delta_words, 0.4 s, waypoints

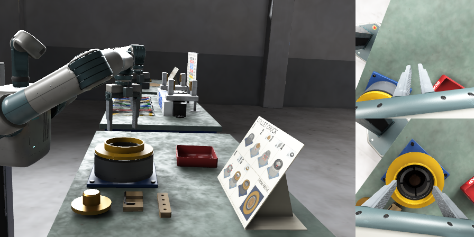R -202 320 1384, 0 100 0, 78 0 63, 102. L -190 297 1711, 0 100 0, 73 0 68, 20. Base. Camera 520, 1 20 98, 100 -5 0

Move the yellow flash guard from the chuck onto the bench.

R right 10 down 16 near 7 cw 27 L right 15 down 16 near 35 cw 28 B500500500
